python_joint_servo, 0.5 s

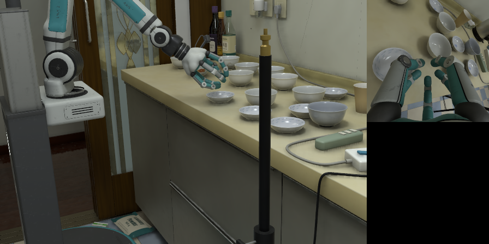R joints 28 1 136 0 -9 108, 542 -259 360, 69 -37 -62, -62 -74 -25, 33, tips 0 -24 147, 23 -8 146, 14 20 147, -15 20 146, -23 -7 147. Torso joints 564. Base. Camera -220 -1626 695, 39 87 -30, 91 -42 -5
arm.servo_j([0.494, 0.015, 2.371, 0.008, -0.149, 1.885])
arm.gripper.move(0.033)
arm.move_thumb(0.000, -0.024, 0.147)
arm.move_index(0.023, -0.008, 0.146)
arm.move_middle(0.014, 0.020, 0.147)
arm.move_ring(-0.015, 0.020, 0.146)
arm.move_little(-0.023, -0.007, 0.147)
torso.move(0.564)
base.move(0.000, 0.000, 0.000)

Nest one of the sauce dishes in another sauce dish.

arm.servo_j([0.685, 0.148, 2.200, -0.001, -0.045, 1.889])
arm.move_middle(0.015, 0.020, 0.147)
arm.move_ring(-0.014, 0.020, 0.146)
